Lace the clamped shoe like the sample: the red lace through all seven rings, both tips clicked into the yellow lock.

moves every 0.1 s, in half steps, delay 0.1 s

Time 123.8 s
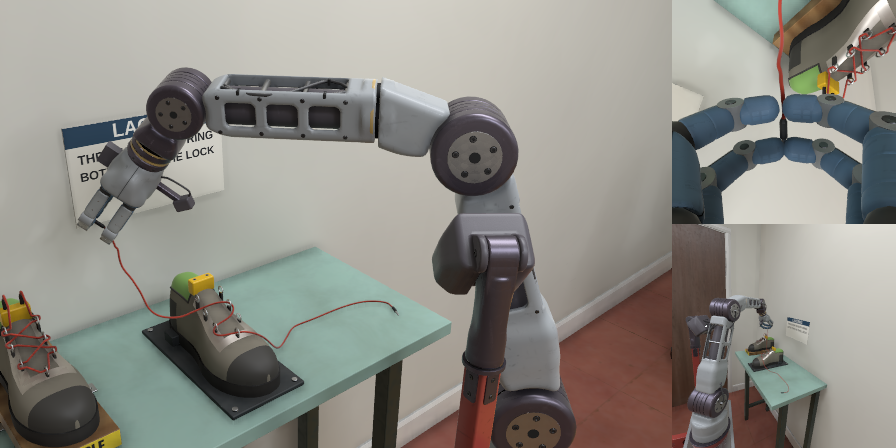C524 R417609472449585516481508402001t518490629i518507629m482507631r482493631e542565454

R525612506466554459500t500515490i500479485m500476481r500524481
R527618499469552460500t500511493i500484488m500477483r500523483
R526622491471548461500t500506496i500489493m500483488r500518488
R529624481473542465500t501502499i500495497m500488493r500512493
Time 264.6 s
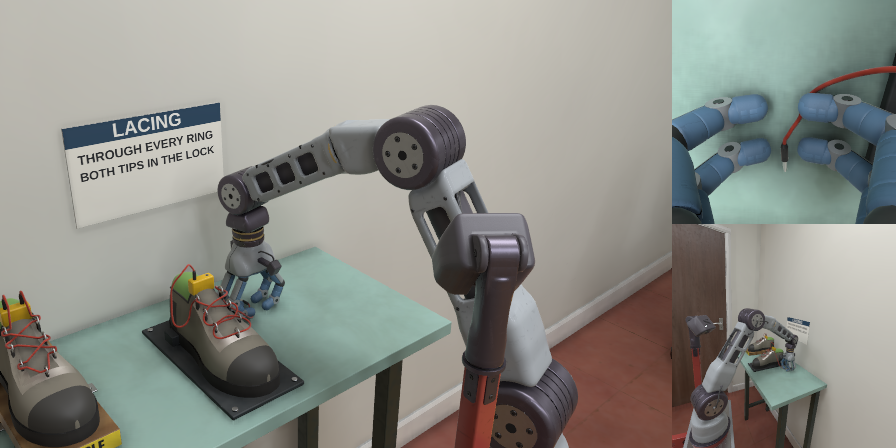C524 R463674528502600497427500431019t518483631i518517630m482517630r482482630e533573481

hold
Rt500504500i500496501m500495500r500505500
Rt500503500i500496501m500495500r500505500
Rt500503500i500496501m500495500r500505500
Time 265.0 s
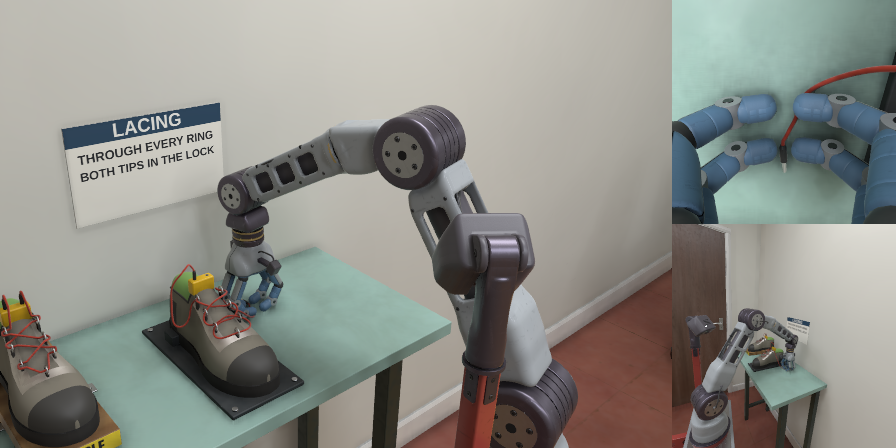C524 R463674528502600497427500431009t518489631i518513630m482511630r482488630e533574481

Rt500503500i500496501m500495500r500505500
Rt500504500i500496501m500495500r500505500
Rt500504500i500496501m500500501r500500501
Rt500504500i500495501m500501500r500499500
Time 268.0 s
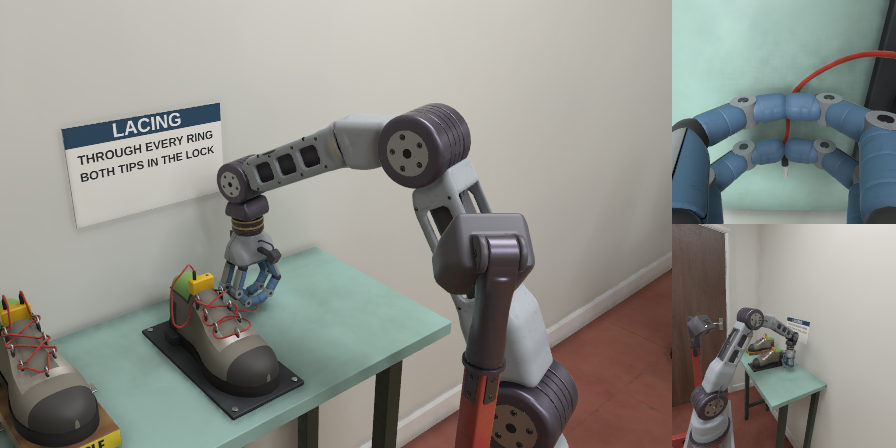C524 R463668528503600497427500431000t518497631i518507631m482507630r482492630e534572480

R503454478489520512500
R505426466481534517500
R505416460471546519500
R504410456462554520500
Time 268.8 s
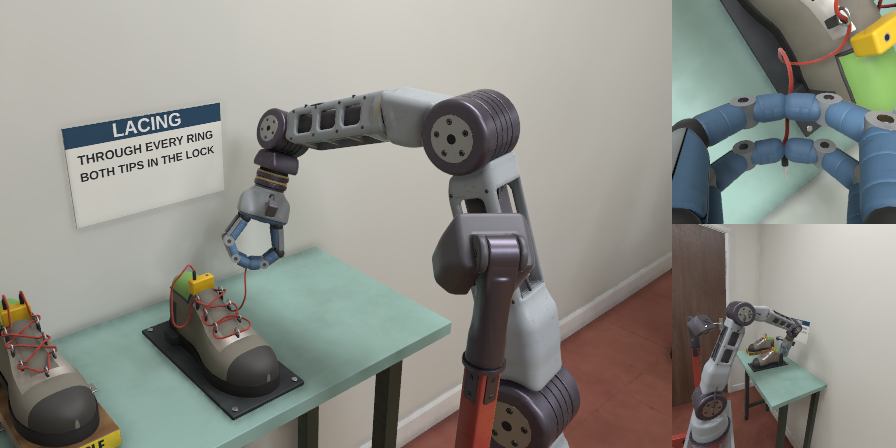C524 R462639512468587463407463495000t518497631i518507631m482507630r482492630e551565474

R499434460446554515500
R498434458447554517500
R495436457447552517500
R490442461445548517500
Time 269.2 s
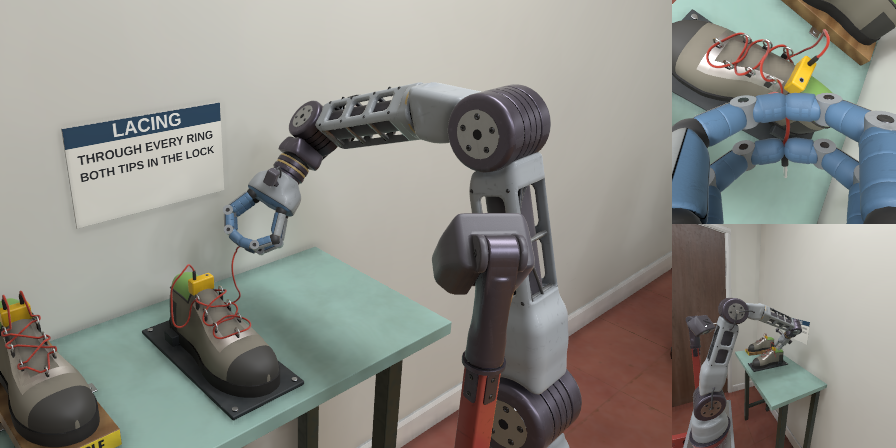C524 R461625504442565451419461543000t518497631i518507631m482507630r482492630e560562468

R485452465441542519500
R476468474436534523500
R466482482432524528500
R460494489430516531500
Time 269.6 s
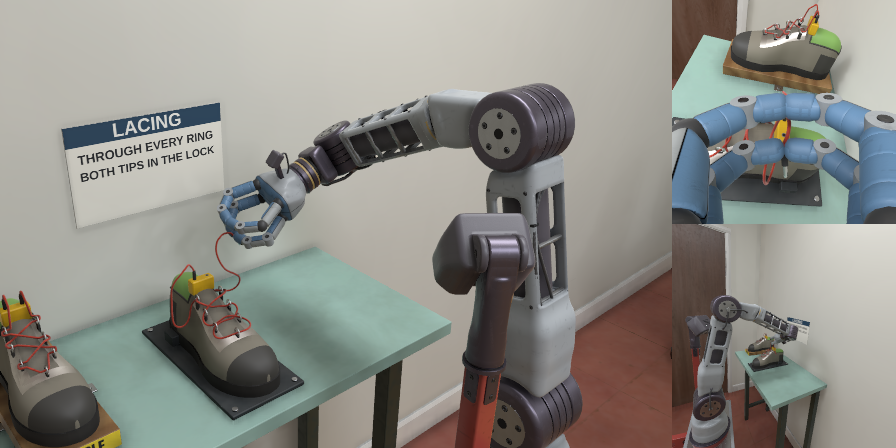C524 R456616498422531446438477575000t518497631i518507631m482507630r482492630e563561466

R459502491435512532500
R462518494444510528500
R469530496456508524500
R482536498472504516500
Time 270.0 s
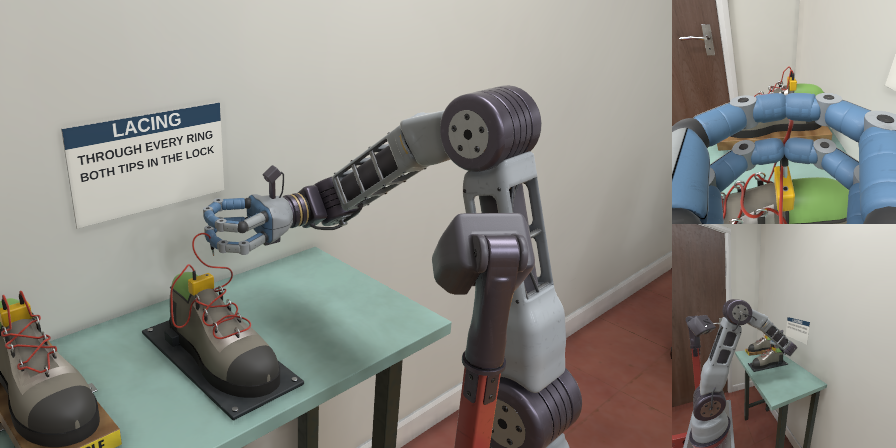C524 R448618497416493447447498585000t518497631i518507631m482507630r482492630e553565476

R493536498
R499522498496500501500
hold
hold
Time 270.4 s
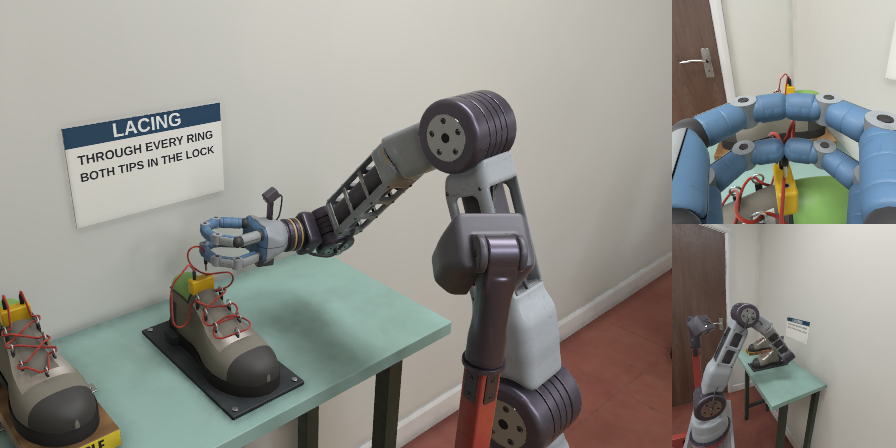C524 R447622497416487448447502585000t518497631i518507631m482507630r482492630e549567479

hold
R500504500504500499500
R500508500505500496500
R500508500
R500506500
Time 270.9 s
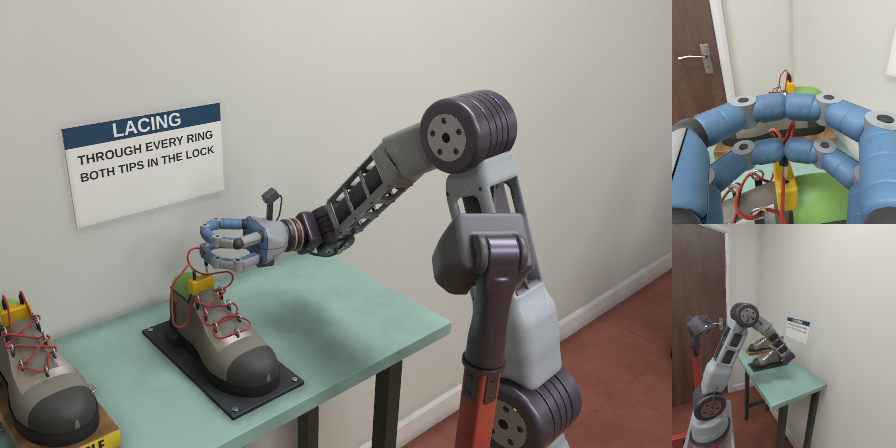C524 R447623496415490448447501585000t518497631i518507631m482507630r482492630e549567479

R500506500
R500508500
R500508500
R500510500
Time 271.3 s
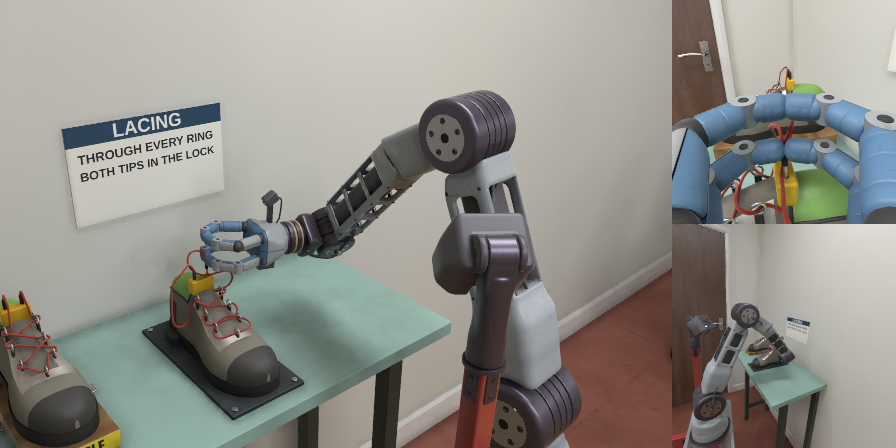C524 R447625497415490448447501585000t518497631i518507631m482507630r482492630e549567480

R500510500
R500512500
hold
hold
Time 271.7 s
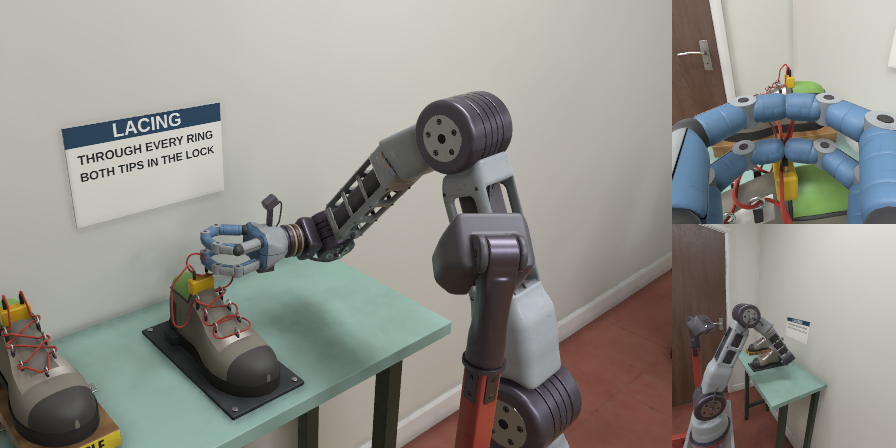C524 R447626497415490448447501585000t518497631i518507631m482507630r482492630e548567480

R500504500
hold
Ri500478484m500480486
R500502500t500509492i500484489m500486490r500514490
Rt500498497i500497496m500497497r500503497
Rt500490499i500506499m500506500r500495500
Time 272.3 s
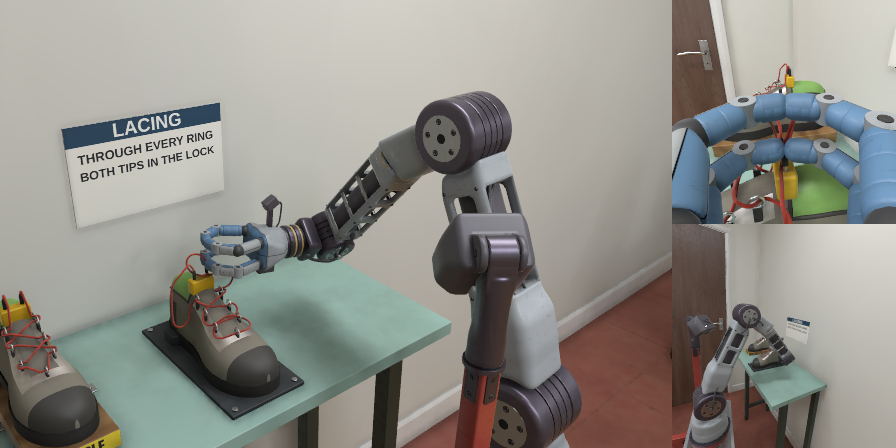C524 R447627497415490448447501585000t518496631i518506630m482507630r482492630e548567481

R500500500t500490500i500508501m500507501r500493501
R500498500503502497500t500493501m500508502r500493502
R500494500506502494500i500504501m500504501r500496501
R502492499507500491500m500501500r500499500
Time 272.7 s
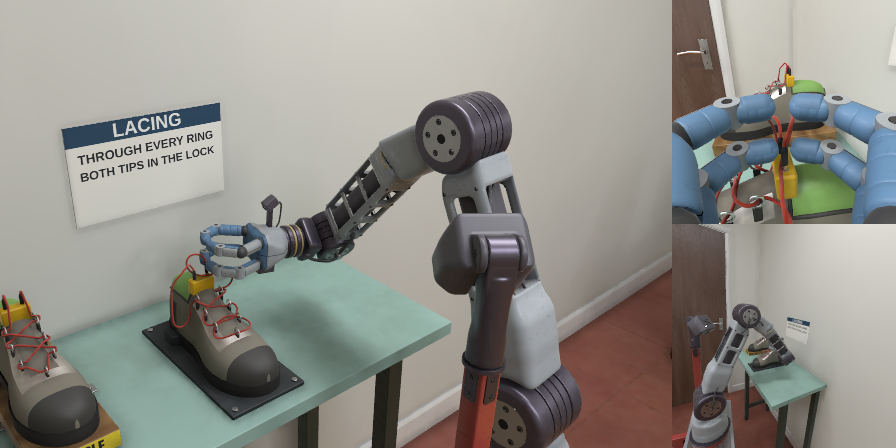C524 R447626497415492448448500585011t518486631i518513631m482514631r482486631e549567479

R501494502507500491500
R501494502506500492500
R500496500504500494500
hold
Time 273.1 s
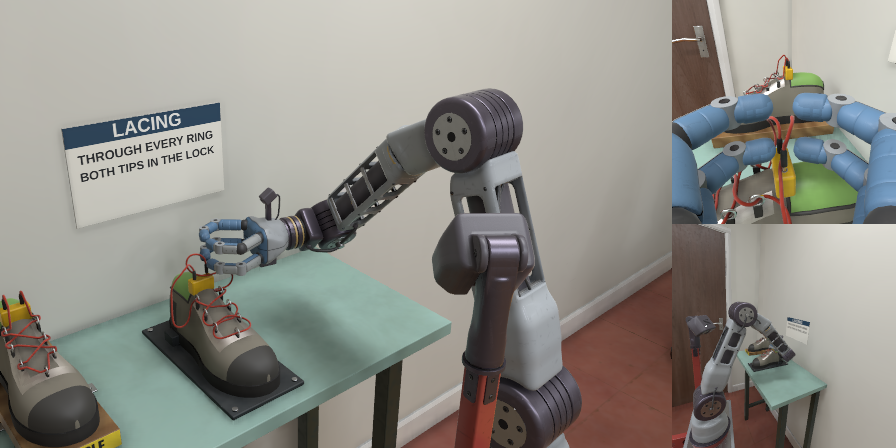C524 R447625497415499448448500585013t518486631i518514630m482515631r482486631e551565477

hold
hold
Rt500504500i500497500m500496500r500504500
Rt500506500i500495500m500495500r500505500
Rm500495500r500505500
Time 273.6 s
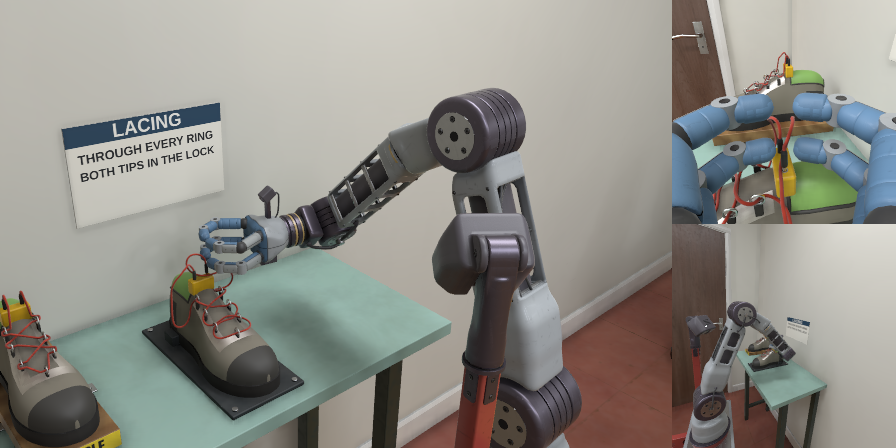C524 R447625497415500448448499585009t518488631i518513631m482513631r482487631e552565477

Rt500504500i500495500m500495500r500505500
Rt500504500i500495500m500495500r500505500
Rt500504500i500495500m500495500r500505500
Rt500501498i500497498m500497498r500503498
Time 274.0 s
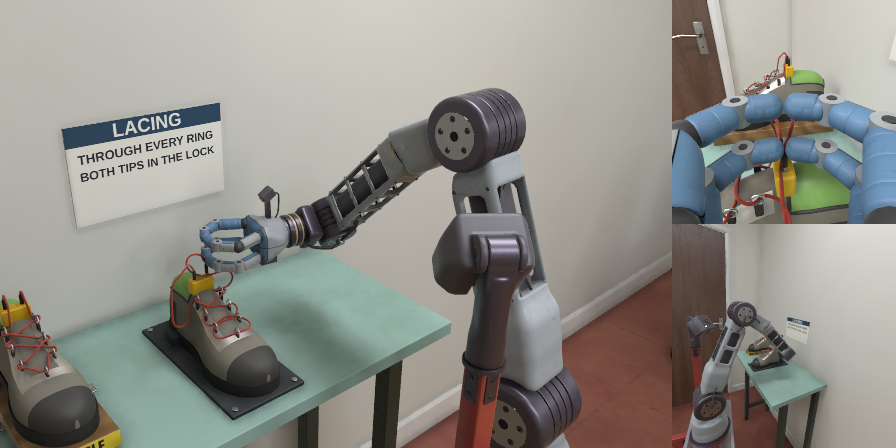C524 R447625497415500448448499585000t518493631i518507631m482507631r482493631e552565477

Rt500508494i500487491m500487491r500513491
Rt500515488i500477482m500477482r500523482
Rt500519484i500472476m500471474r500529474
R500502500t500518486i500473477
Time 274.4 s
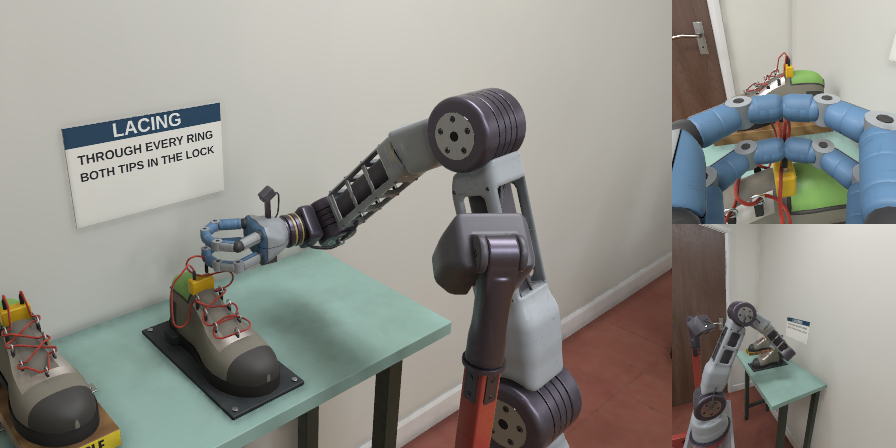C524 R447625497415500448448499585000t518495629i518505629m482506630r482494630e552565477

R500508500t500518486
R500510500m500472475
R500512500
R500514500
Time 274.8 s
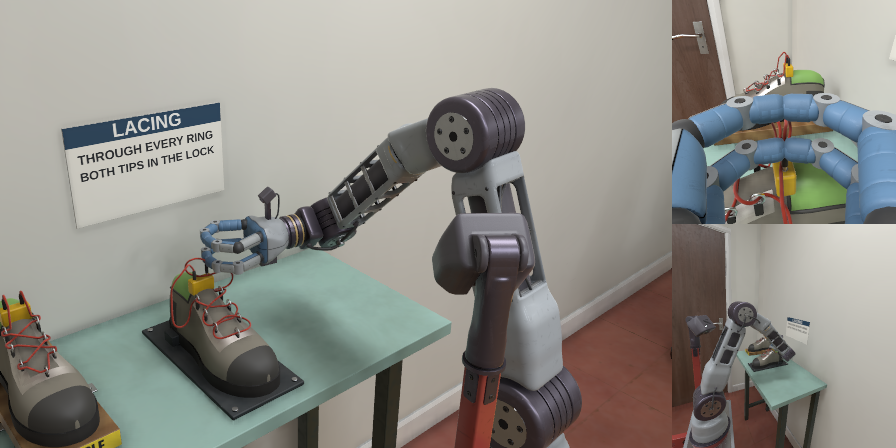C524 R447626497415500448448499585000t518495629i518505629m482506630r482494630e551566477

R500516500
R500516500
R500516500
hold
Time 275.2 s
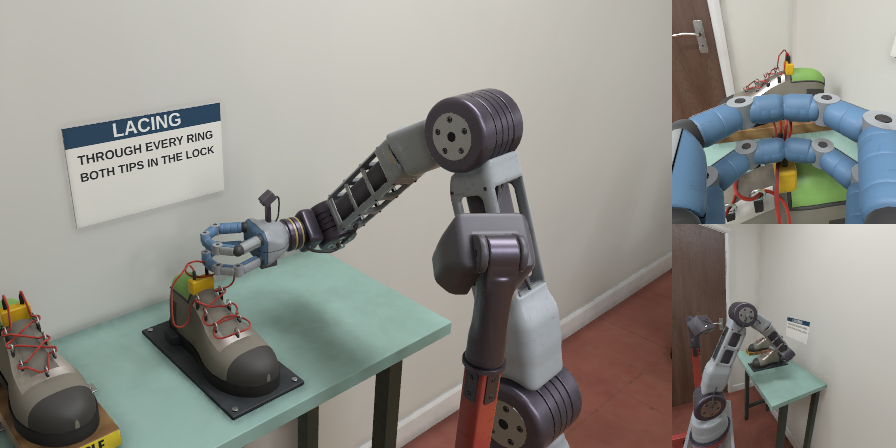C524 R447627496415500448448499585000t518495629i518505629m482506630r482494630e551566478

R500508500
hold
hold
R500504500m500471475r500528475
R500498500
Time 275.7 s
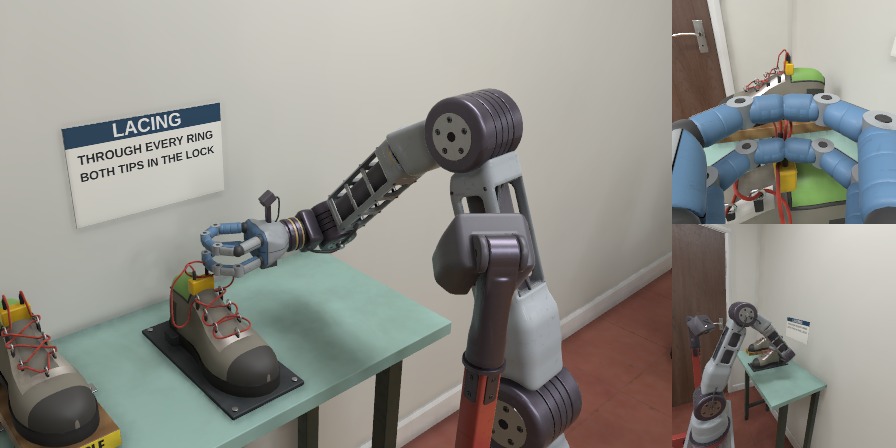C524 R447627496415500448448499585000t518495629i518505629m482506630r482494630e551566478

hold
R500498500
R500498500r500529474
hold
hold
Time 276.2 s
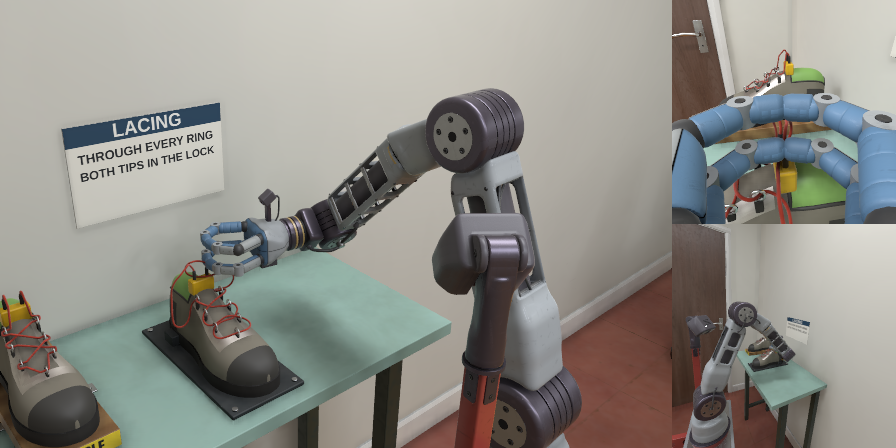C524 R447627496415500448448499585000t518495629i518505629m482506631r482494631e551566477

Rt500515488i500476480m500474478r500526478
Rt500504495i500490491m500488489r500512489
Rt500490501i500508500m500507498r500493498
Rt500485503i500515502m500514500r500486500
Rm500516501r500484501
Rt500493501i500510502m500510502r500490502
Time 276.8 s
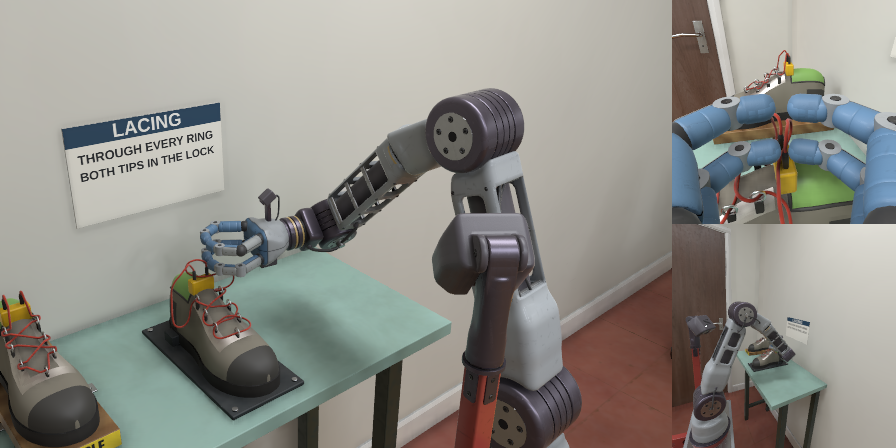C524 R447626496415500448448499585018t518482632i518516630m482517630r482483630e551566477

Rt500498499
hold
hold
Rm500499500
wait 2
R509498507
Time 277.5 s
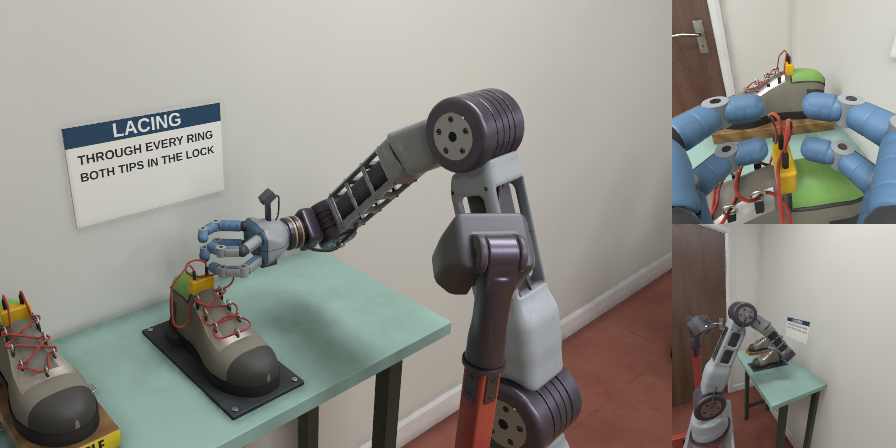C524 R447626496415500448448499585024t518480631i518520631m482520631r482480631e551566477

R528494518
R546476528505506490500
R556452533510514475500
R561426534516524460500
